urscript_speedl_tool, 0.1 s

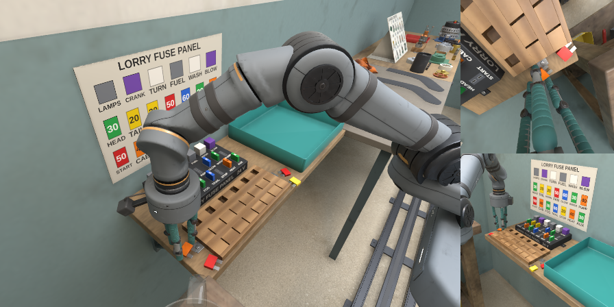R -96 525 336, -1 100 0, 87 1 -49, 36. Base. Camera 542, 2 61 79, 100 -3 0

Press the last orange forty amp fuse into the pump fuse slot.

speedl(in_tool([0.000, 0.000, 0.000, 0.00, 0.00, 0.00]), a=5)
rq_move(186)
set_base([0.000, 0.000, 0.00])
